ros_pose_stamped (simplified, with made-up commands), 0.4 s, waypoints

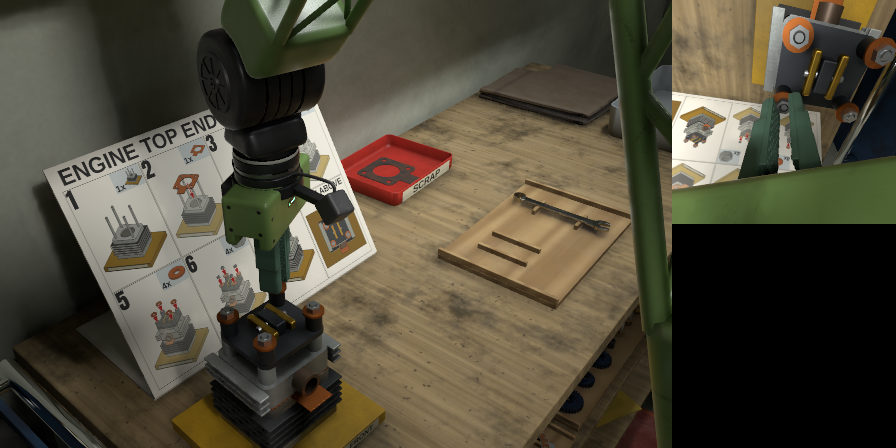R 606 95 171, 0 0 -100, -71 71 0, 12. Base. Camera 66 285 614, 76 -37 -54, -45 -90 -1
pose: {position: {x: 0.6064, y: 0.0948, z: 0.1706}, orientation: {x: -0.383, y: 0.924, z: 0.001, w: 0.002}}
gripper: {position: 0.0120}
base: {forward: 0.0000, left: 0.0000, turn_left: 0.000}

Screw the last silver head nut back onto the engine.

pose: {position: {x: 0.6056, y: 0.0940, z: 0.1708}, orientation: {x: -0.206, y: 0.978, z: 0.000, w: 0.000}}
gripper: {position: 0.0000}
base: {forward: 0.0000, left: -0.0001, turn_left: 0.000}
